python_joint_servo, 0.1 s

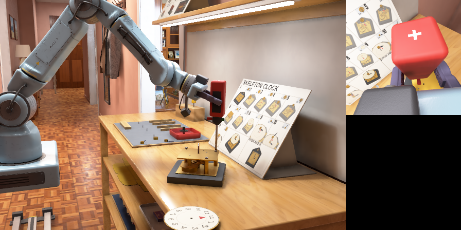R joints 11 32 -15 106 27 -27 0, 661 -284 231, 75 -53 -40, -58 -82 1, 41. Torso joints 503. Base. Camera 171 -1255 387, 32 93 -19, 94 -33 0
arm.servo_j([0.187, 0.565, -0.262, 1.848, 0.464, -0.471, 0.005])
arm.gripper.move(0.041)
torso.move(0.503)
base.move(0.000, 0.000, 0.000)

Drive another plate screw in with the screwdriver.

arm.servo_j([0.247, 0.548, -0.199, 1.855, 0.376, -0.460, 0.033])
arm.gripper.move(0.032)
